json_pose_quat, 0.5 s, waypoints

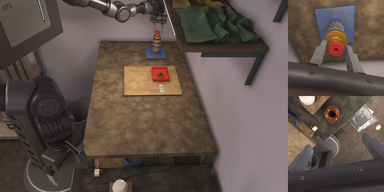R 538 -333 285, 0 0 -100, 0 -100 0, 110. L 378 817 188, 0 0 -100, -99 -17 0, 40. Base. Camera 880 -578 929, -28 68 -68, 91 42 4
{"right": {"position": [0.538, -0.333, 0.285], "rotation": [0.000, -1.000, 0.000, 0.000], "gripper": 0.110}, "left": {"position": [0.378, 0.817, 0.188], "rotation": [0.000, 0.765, -0.644, 0.002], "gripper": 0.040}, "base": [0.000, 0.000, 0.000]}

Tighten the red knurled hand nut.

{"left": {"rotation": [0.002, 0.993, -0.115, 0.000]}}
